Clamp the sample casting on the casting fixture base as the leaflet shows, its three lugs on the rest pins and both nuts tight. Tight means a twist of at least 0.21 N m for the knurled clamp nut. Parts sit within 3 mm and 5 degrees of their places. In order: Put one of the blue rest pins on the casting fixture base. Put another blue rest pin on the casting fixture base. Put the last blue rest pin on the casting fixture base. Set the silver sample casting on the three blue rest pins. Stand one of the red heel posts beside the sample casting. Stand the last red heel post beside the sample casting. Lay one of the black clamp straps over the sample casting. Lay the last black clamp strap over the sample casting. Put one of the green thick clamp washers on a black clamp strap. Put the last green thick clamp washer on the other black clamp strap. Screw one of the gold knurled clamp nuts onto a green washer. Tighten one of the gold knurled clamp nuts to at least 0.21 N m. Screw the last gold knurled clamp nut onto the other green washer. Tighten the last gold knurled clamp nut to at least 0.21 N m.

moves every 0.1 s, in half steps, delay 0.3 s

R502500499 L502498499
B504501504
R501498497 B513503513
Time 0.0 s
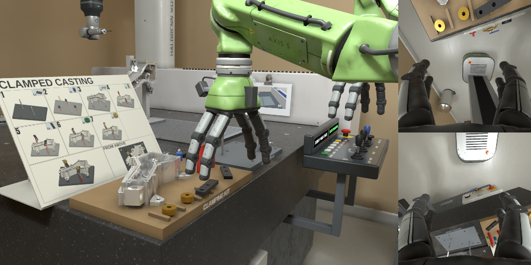C512 R588522440500600500423500437126t518426647i518574647m482574647r482426647e644487395 L514540395500600500577500563126t518574647i518426647m482426647r482574647e563492337

B526506525
L493504503 B537509536
B544512543
B548513546
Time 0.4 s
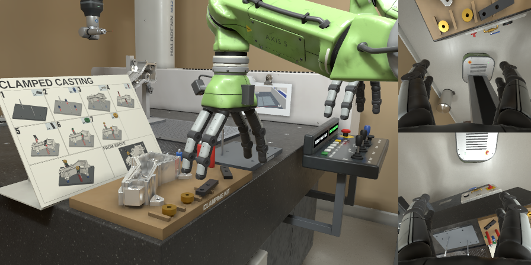C512 R584522440499600500424500435126t518426647i518574647m482574647r482426647e641487397 L511539393499600500576500565126t518574647i518426647m482426647r482574647e561492338

B547512546
R502498495 B542511542
B534509534
B524506523
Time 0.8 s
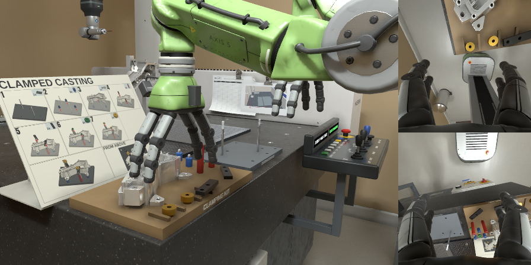C512 R553523448500600500434500425126t518426647i518574647m482574647r482426647e619487410 L487540392500600500566500575126t518574647i518426647m482426647r482574647e547492342

B511503511
hold
hold
hold
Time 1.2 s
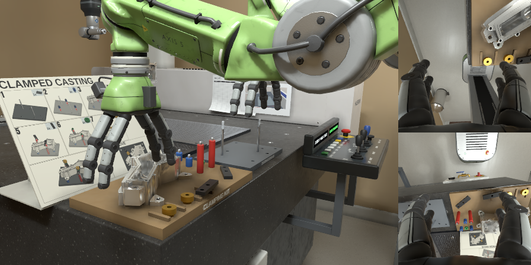C512 R533522449501600500441500419126t518426647i518574647m482574647r482426647e600487419 L472540387500600500559500581126t518574647i518426647m482426647r482574647e536492343

hold
hold
hold
hold
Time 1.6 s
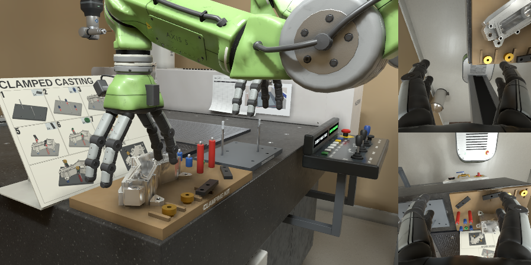C512 R535522448500600500441500419126t518426647i518574647m482574647r482426647e599487419 L474539386500600500559500581126t518574647i518426647m482426647r482574647e535492343

hold
hold
R498498501t500504500i500496500m500496500r500504500 L489496500500496500500
R487500506500502500500t500510500i500490500m500490500r500510500 L470494500500492500500
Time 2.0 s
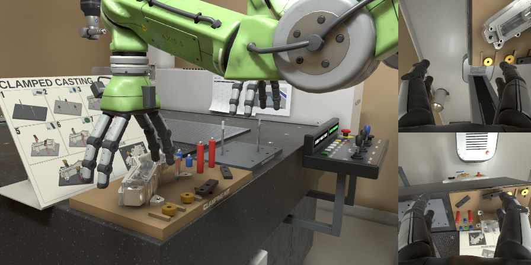C512 R533522449500600500441500419126t518426647i518574647m482574647r482426647e599487419 L473540387500600500559500581126t518574647i518426647m482426647r482574647e535492343

R473502514t500512500i500489500m500489500r500511500 L448490481500486500500
R464504518500504500500t500510500i500489500m500489500r500511500 L436486458500478500500
R455506522500506500500t500507500i500489500m500489500r500511500 L434480439501472502500
R451508523501508502500t500505500i500489500m500489500r500511500 L440478428501470502500
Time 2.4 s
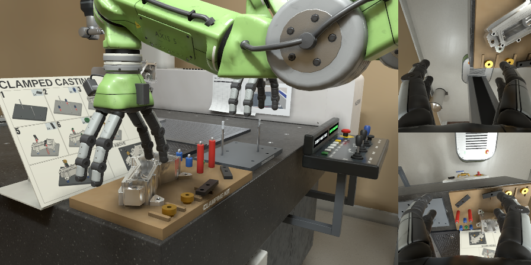C512 R532522450500600500440500420117t518433647i518566647m482566647r482434647e597487420 L469539386500600500556500583126t518574647i518426647m482426647r482574647e532492345

R450508526501508502500t500505500i500489500m500489500r500511500 L449478422500472500500
R451512528501508502500t500506500i500489500m500489500r500511500e451504523 L453478422498472501500
R451518528501508502500t500507500i500489500m500489500r500511500e455500522 L461480436499478503500
R452520530501510502500t500508500i500489500m500489500r500511500e457500521 L472486451499484503500
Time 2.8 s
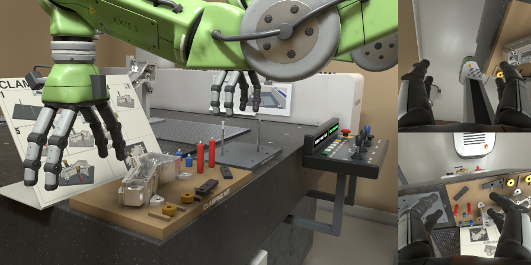C512 R521524455501600500436500423094t518443647i518553647m482553647r482447647e588488424 L454535372501600501537499593126t518574647i518426647m482426647r482574647e525490346

R452522530502510504500t500509500i500489500m500489500r500511500e459500520 L484492468498490501500
R454524529502508504500t500509500i500488500m500488500r500512500e459508520 L489492481e493496499
R456526528501508502500t500509500i500488500m500488500r500512500 L497496488
R458526529501508502500t500509500i500487500m500487500r500513500 L500496496
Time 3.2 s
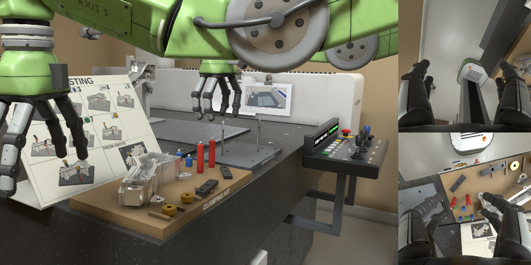C512 R510528461501600499431500427073t518452647i518540647m482540647r482460647e577488429 L446531359500600501522499598126t518574647i518426647m482426647r482574647e520488344

R458528529502508504500t500512500i500489500m500489500r500511500 L502498499500498500500
R458532529502508504500t500512499i500494499m500494499r500506499
R459532527501508502500t500513499i500496499m500496499r500504499
R460530528501508502500t500504499i500493498m500493498r500507498
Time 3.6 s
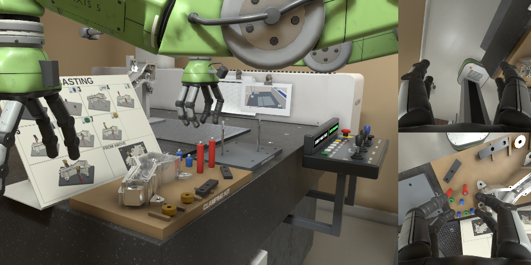C512 R499534468501600499427500432047t518463647i518526647m482526647r482474647e567490435 L445531357500600500521500598126t518574647i518426647m482426647r482574647e519487343

R460532528502508504500t500511496i500480493m500480493r500520493
R460532528502506504500t500503500i500500501m500500501r500500501
R462532528501506502500t500506499i500495499m500495499r500505499
R462530528502506504500t500499502i500511503m500511503r500489503
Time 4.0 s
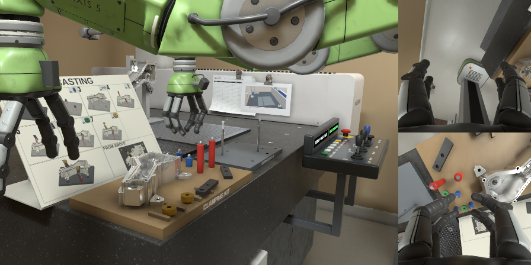C512 R489542474501600499423500436027t518476646i518518646m482518646r482482646e558491440 L445531357500600501520500598126t518574647i518426647m482426647r482574647e519487343

R467530523502504504500
R473526518501504502500i500507502m500507502r500493502
R481522512
R489518509502502504500
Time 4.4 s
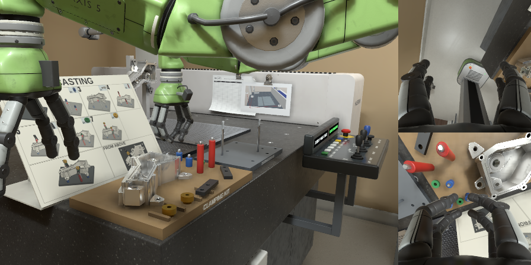C512 R480549480501600500420500440019t518481646i518516645m482516645r482484645e550489444 L445531357500600501520500598126t518574647i518426647m482426647r482574647e519487343

R493514505
R497510503
R501508502
R503506501
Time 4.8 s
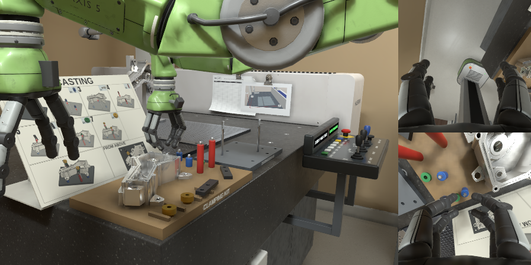C512 R476554483500600500419500441025t518480646i518521647m482521647r482479647e545487447 L445531357500600501520500598126t518574647i518426647m482426647r482574647e519487343

R502502499
hold
hold
hold
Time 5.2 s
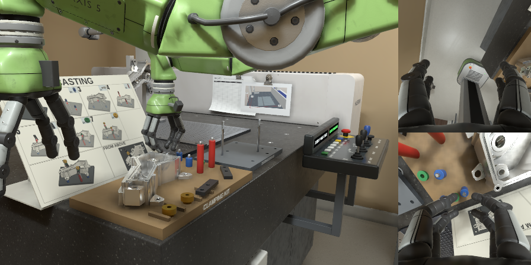C512 R475556484499600500419500441025t518480646i518521647m482521647r482479647e544488448 L445531357500600501520500598126t518574647i518426647m482426647r482574647e519487343

hold
hold
R504498500 L504496500
L506496499
hold
R504498498
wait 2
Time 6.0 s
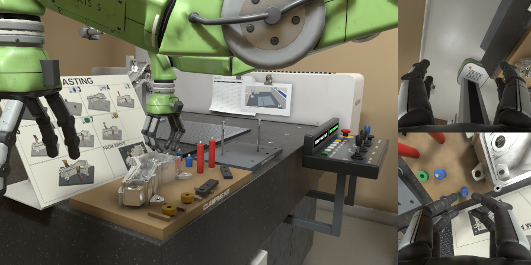C512 R475556484499600500419500441025t518480646i518521647m482521647r482479647e545488448 L445531357500600501520500598126t518574647i518426647m482426647r482574647e519487343

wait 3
R503506501
R503516501499500498500
R503526501
R501528502t500502501i500497500m500497500r500503500
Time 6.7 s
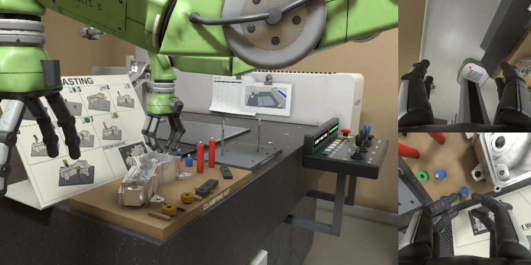C512 R475556483499600500419500441025t518480646i518521647m482521647r482479647e544488448 L445531357500600501520500598126t518574647i518426647m482426647r482574647e519487343

R503524501t500507501i500495500m500495500r500505500
R503514501t500507500i500494500m500494500r500506500
R502506499t500506500i500494500m500494500r500506500
R502500499t500501500i500499500m500494500r500506500
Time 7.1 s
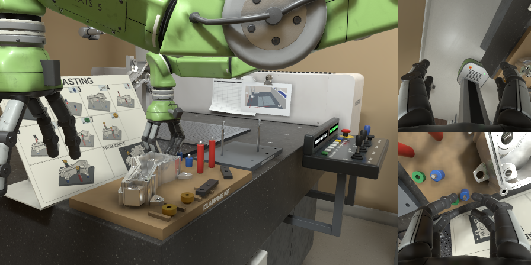C512 R475561484501600500419500441024t518480646i518520647m482520647r482480647e543488448 L445531357500600501520500598126t518574647i518426647m482426647r482574647e519487343

R504500498t500506498i500492497m500494498r500506498
Rt500515493i500480491m500483492r500517492
Rt500522489i500470484m500475485r500525485
Rt500516493i500478490m500487493r500513493
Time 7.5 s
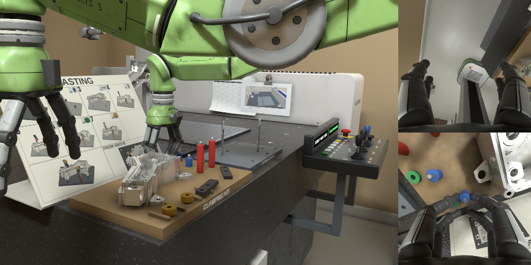C512 R475563484500600500419500441016t518485648i518517648m482513647r482487647e543488449 L446531357500600501520499598126t518574647i518426647m482426647r482574647e519487343

Rt500509496i500486494m500496498r500504498
Rt500510496i500485494
Rm500495498r500505498
Ri500484494
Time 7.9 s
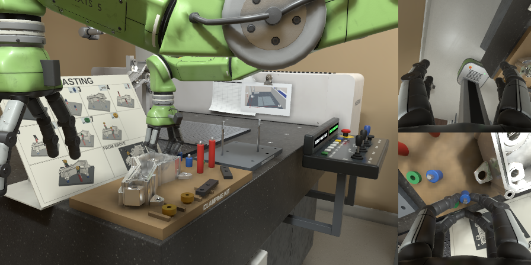C512 R475563484500600500419500441013t518487646i518516646m482505643r482495643e543488448 L445531357500600501520500598126t518574647i518426647m482426647r482574647e519487343

R502496499
R502482499
R503466501
R508452508500502500500
R512442519500506500500t500513494i500481492m500491496r500509496
R524444544500514500500t500512495i500482493m500493497r500507497
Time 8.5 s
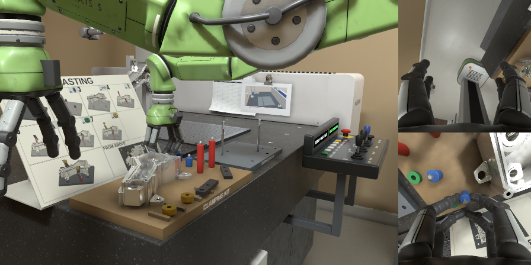C512 R475562484500600500419500441014t518486647i518516647m482506643r482494643e543488448 L445531357500600501520500598126t518574647i518426647m482426647r482574647e519487343

R537458569500522500500t500514494i500479491m500490495r500510495
R543472584500528500500t500516493i500476489m500487493r500513493
R546482591499534498500t500518491i500473487m500484491r500516491
R554488590499538498500t500520490i500471485m500482490r500518490
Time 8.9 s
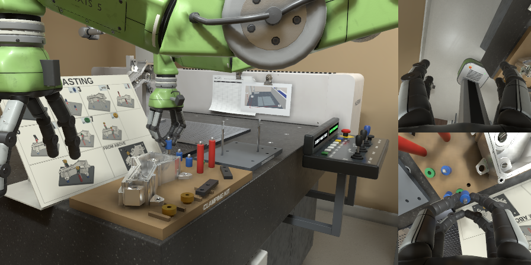C512 R478551489500600500416500446014t518487646i518516647m482506643r482494643e545486450 L445531357500600501520499598126t518574647i518426647m482426647r482574647e519487343

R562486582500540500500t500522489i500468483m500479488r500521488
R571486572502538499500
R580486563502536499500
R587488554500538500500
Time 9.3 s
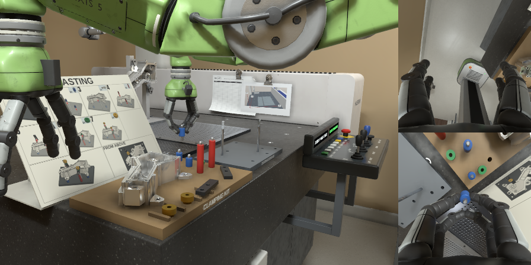C512 R487546509500600500405500468013t518487646i518516646m482505643r482495643e548483460 L445531357500600501520500598126t518574647i518426647m482426647r482574647e519487343

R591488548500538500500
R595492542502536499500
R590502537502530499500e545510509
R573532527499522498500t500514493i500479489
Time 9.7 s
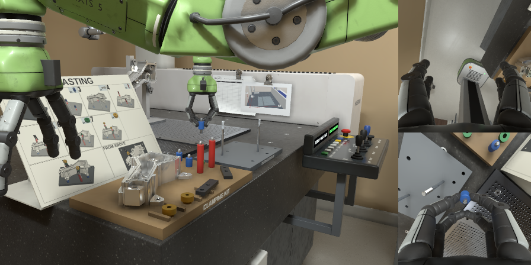C512 R504544523500600500400500497013t518487646i518515646m482505643r482495643e557484466 L446531357500600501520499598126t518574647i518426647m482426647r482574647e520487343

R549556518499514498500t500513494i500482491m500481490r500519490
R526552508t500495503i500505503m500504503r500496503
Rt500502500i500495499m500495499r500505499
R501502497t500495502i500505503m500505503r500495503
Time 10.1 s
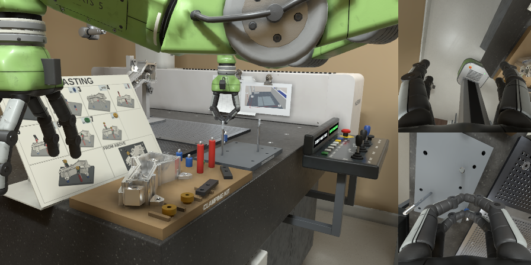C512 R523546532500600500402500520000t519495643i518505642m482505643r482495643e566488468 L446530357500600501520500598126t518574647i518426647m482426647r482574647e519486343

hold
hold
hold
R502498499
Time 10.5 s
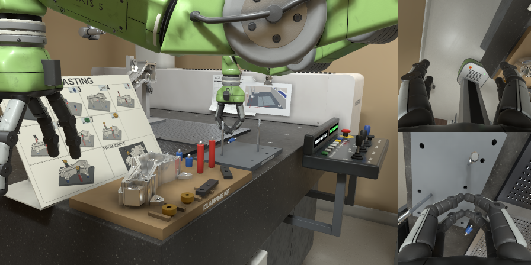C512 R526553533500600500403500523000t519493645i518506645m482507645r482493645e568490468 L445531358500600500520500598126t518574647i518426647m482426647r482574647e519486343

hold
hold
B500499501
B500492505
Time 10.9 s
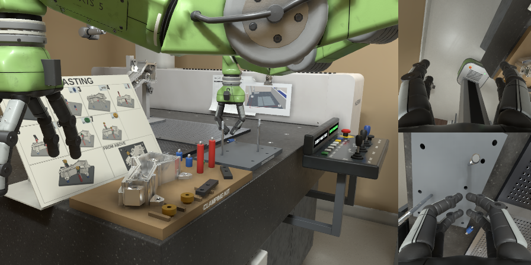C512 R526553533500600500403500523005t519489646i518510646m482510646r482490646e568490468 L446531357500600500520500598126t518574647i518426647m482426647r482574647e519486343

B500480512
B500467520
B500457525
B500450529
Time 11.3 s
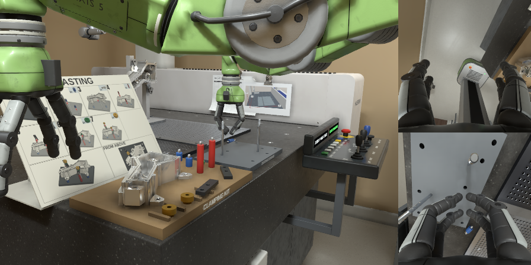C512 R525552533501600500402501522005t519489646i518510646m482510646r482490646e568490469 L446531357500600501520499598126t518574647i518426647m482426647r482574647e520486344

B501447532
B501446533
B501448531
B501454528
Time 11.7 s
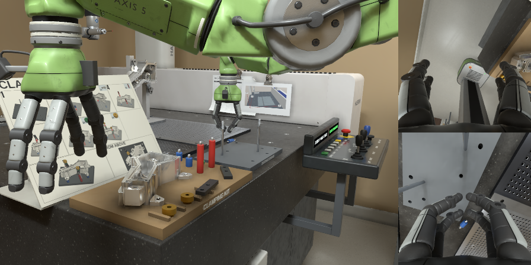C512 R524553543500600500401500515005t519489646i518510646m482510646r482490646e571490482 L458531362500600501513499599126t518574647i518426647m482426647r482574647e533486354

B500463523
B500472517
B500484509
hold
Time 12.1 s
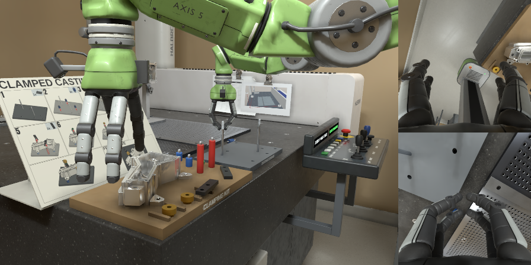C512 R520553556500600500400500505005t519489646i518510646m482510646r482490646e572490499 L472530369500600500503500600126t518574647i518426647m482426647r482574647e547486367

hold
hold
hold
hold
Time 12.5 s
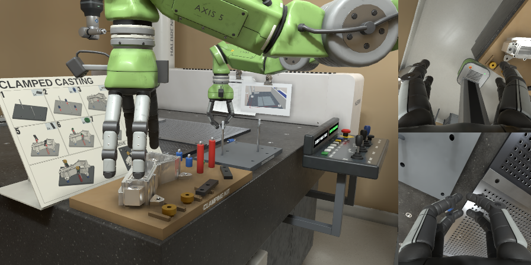C512 R519553560500600500400500502005t519489646i518510646m482510646r482490646e573490504 L477530372500600500500500600126t518574647i518426647m482426647r482574647e551486372

hold
R509502507500486500500t500495500i500506500m500506500r500494500
R513504510500468500500t500490500i500511500m500511500r500489500
R517506514500446500500
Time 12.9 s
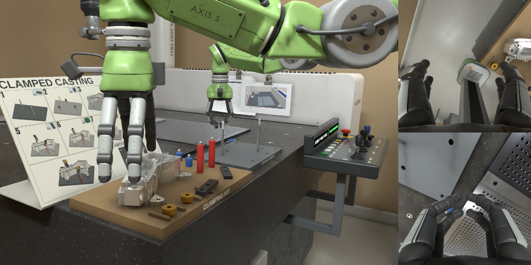C512 R518552559501600500400501502005t519489646i518510646m482510646r482490646e573490504 L476531370500600501500499600126t518574647i518426647m482426647r482574647e551486372

R521506517500426500500m500506500
R521506517500418500500
R521506517500416500500
R521506517500414500500
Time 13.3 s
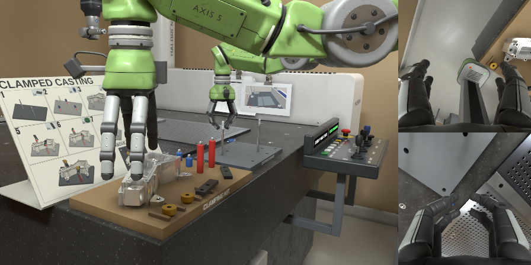C512 R521554562501600500402501478022t519481646i518519646m482519646r482481646e574490506 L476530371500600500500500600126t518574647i518426647m482426647r482574647e551486372

R521508519500414500500
R521508519501414502500
R521506519501412502500
R521506517500412500500
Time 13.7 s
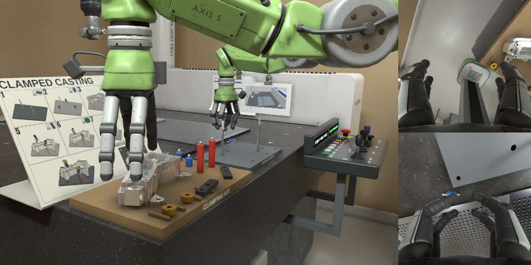C512 R525556566501600500435500424026t519479646i518521647m482521646r482479646e575488508 L476531371500600500500500600126t518574647i518426647m482426647r482574647e551486372

R521508517500414500500
R521510517500414500500
R521510517501418502500
R518510516503430501500
